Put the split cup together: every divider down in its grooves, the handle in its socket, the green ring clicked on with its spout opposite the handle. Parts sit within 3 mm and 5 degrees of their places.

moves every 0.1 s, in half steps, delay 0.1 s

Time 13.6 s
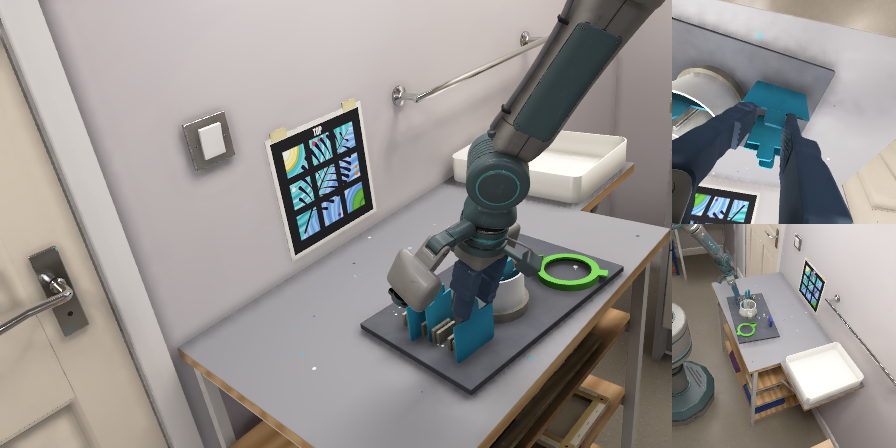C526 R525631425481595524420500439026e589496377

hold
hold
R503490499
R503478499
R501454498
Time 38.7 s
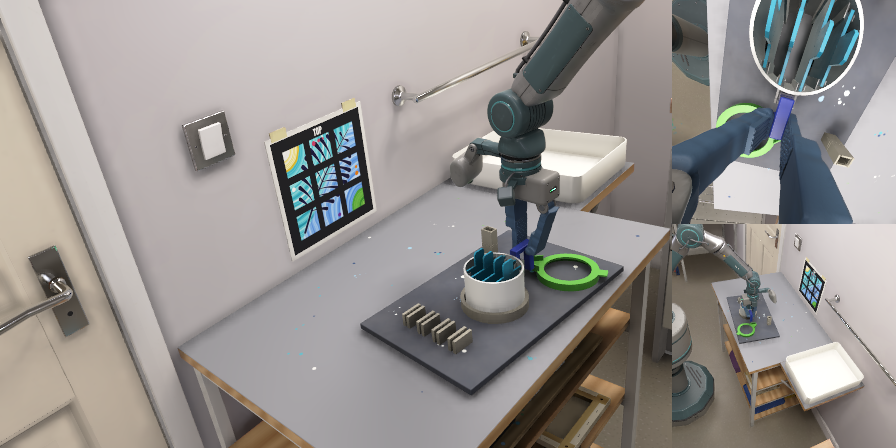C526 R561635468500600502439498579014e597506406

R498514496
R499510495
R500508496
R500500496
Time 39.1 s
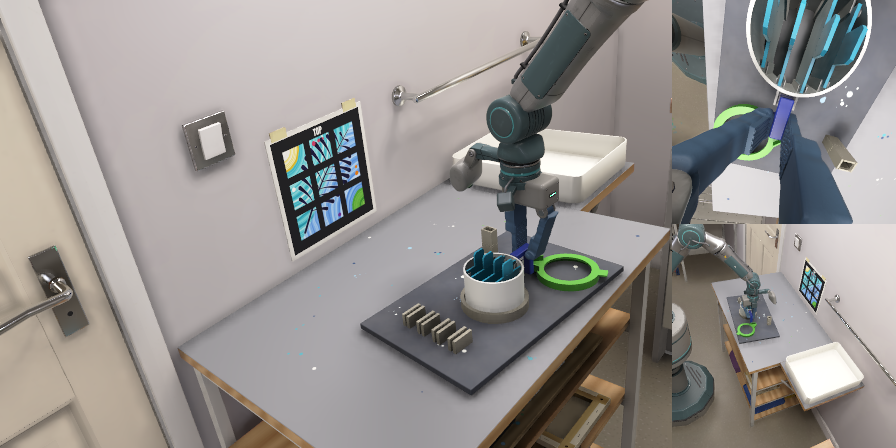C526 R560636468500600502439498579014e596507407

R502492497500500500500
R502490497
hold
hold
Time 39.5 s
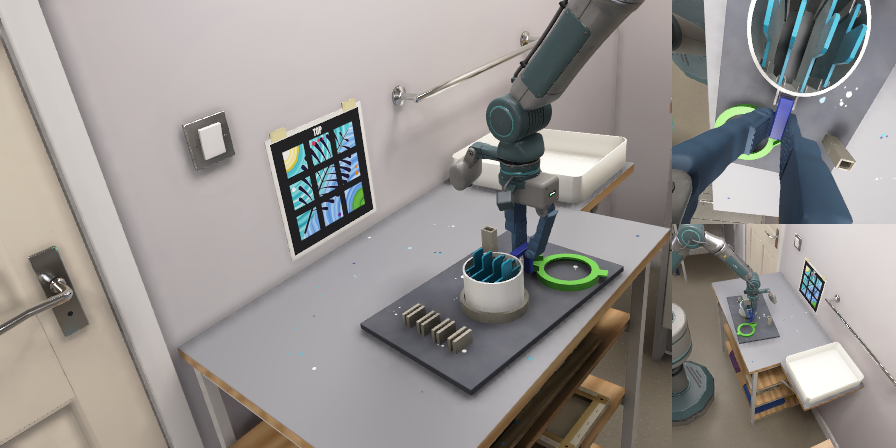C526 R560636468500600502439499579014e596506407

hold
hold
hold
R503496499
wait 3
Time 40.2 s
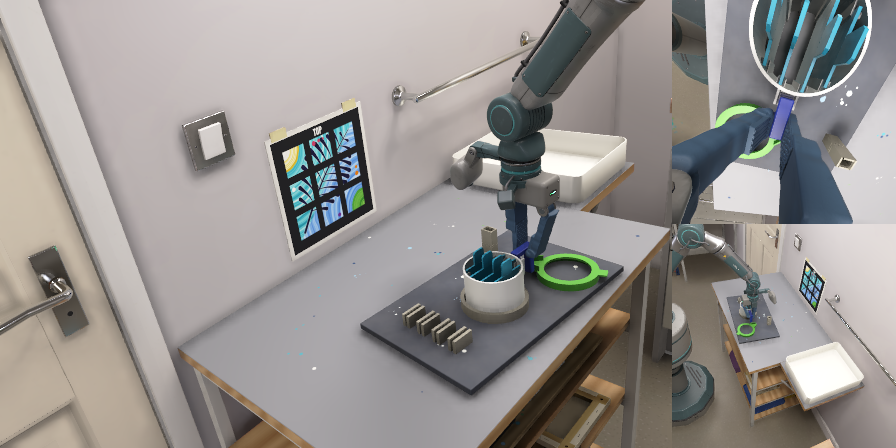C526 R561636468500600502439498579014e596506407

R500500500498498503500
R500502500498494503516
R500502500498494503500
hold
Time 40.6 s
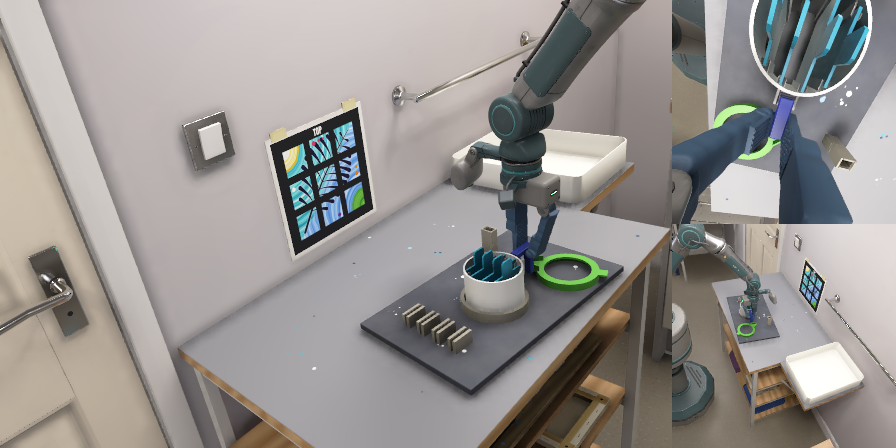C526 R561636469499600501438498578014e596507407

hold
hold
hold
R499496497
R498484499
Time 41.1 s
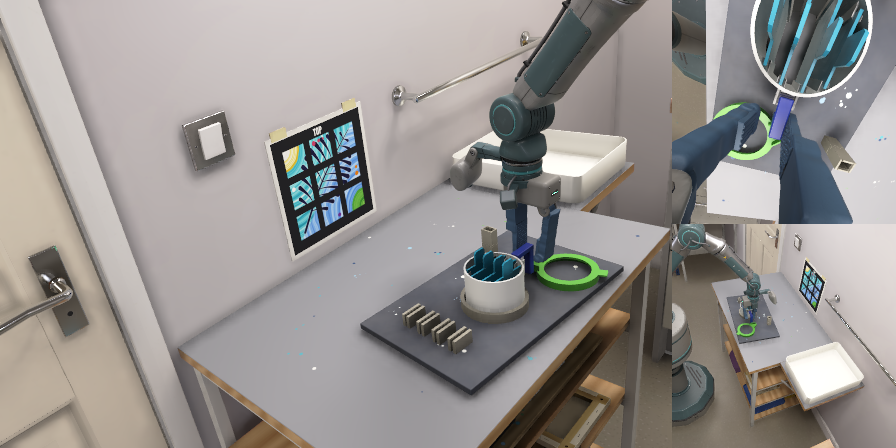C526 R561636469498600501436498577030e597507408

R496468502500498500500
R500460507501486503500
R505466512501470503500
R507480520502452504500
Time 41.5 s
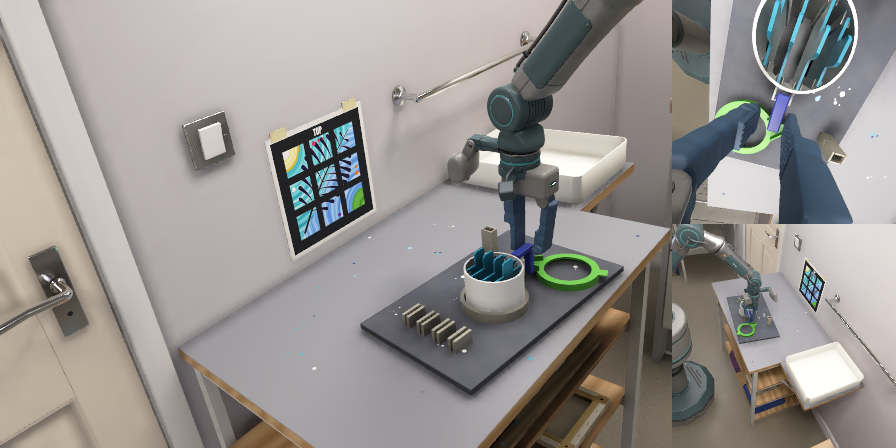C526 R560632470498600501434498575030e598505406

R508494526503440506510
R510502531503434506500
R511506529505434507500
R508512526506442506500
